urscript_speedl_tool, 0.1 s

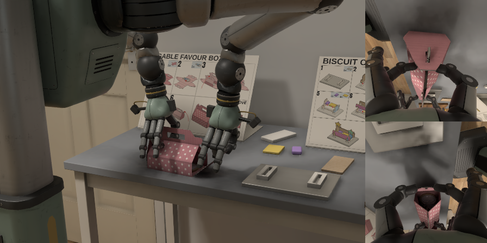R 92 441 1203, -8 99 6, -53 0 -85, 30, tips 0 -26 129, 23 86 141, 0 22 130, -23 87 141. L -62 439 1303, 15 98 -9, 53 -1 85, 31, tips 0 25 128, 23 -89 139, 0 -24 130, -23 -89 140. Base. Camera 1261, -1 27 96, 100 4 0

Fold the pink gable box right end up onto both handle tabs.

speedl(in_tool([-0.113, 0.001, -0.058, 0.00, -0.22, 0.01]), a=5) # right
rq_move(204) # right
set_thumb([0.000, 0.000, 0.000]) # right
set_index([0.000, 0.016, -0.008]) # right
set_middle([0.000, 0.000, 0.000]) # right
set_ring([0.000, 0.000, 0.000]) # right
speedl(in_tool([0.000, 0.000, 0.000, 0.00, 0.00, 0.00]), a=5) # left
rq_move(222) # left
set_thumb([0.000, 0.000, 0.000]) # left
set_index([0.000, 0.000, 0.000]) # left
set_middle([0.000, 0.000, 0.000]) # left
set_ring([0.000, 0.000, 0.000]) # left
set_base([0.000, 0.000, 0.00])
